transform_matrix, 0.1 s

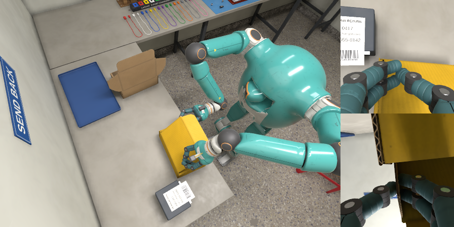R 534 -81 118, 100 -5 -1, 5 100 4, 0, tips 0 -6 144, 12 8 146, -12 9 147. L 626 109 177, 46 -18 -87, -8 -98 16, 0, tips 0 6 145, 12 -3 146, -12 -3 146. Base. Camera 817 239 956, -27 -40 -88, -87 49 5
right matrix: -0.013 0.050 0.999 0.534 0.043 0.998 -0.050 -0.081 -0.999 0.042 -0.015 0.118; gripper: 0.000; thumb: 0.000 -0.006 0.144; index: 0.012 0.008 0.146; middle: -0.012 0.009 0.147
left matrix: 0.886 -0.077 0.457 0.626 0.006 -0.984 -0.177 0.109 0.463 0.159 -0.872 0.177; gripper: 0.000; thumb: 0.000 0.006 0.145; index: 0.012 -0.003 0.146; middle: -0.012 -0.003 0.146
base: 0.000 0.000 0.000

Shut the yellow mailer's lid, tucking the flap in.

right matrix: -0.014 0.051 0.999 0.535 0.045 0.998 -0.051 -0.082 -0.999 0.044 -0.016 0.118; thumb: 0.000 0.010 0.136; index: 0.012 -0.006 0.139; middle: -0.012 -0.010 0.138
left matrix: 0.937 -0.096 0.336 0.632 -0.019 -0.974 -0.228 0.077 0.349 0.207 -0.914 0.167; thumb: 0.000 -0.012 0.134; index: 0.012 0.011 0.138; middle: -0.012 0.011 0.138
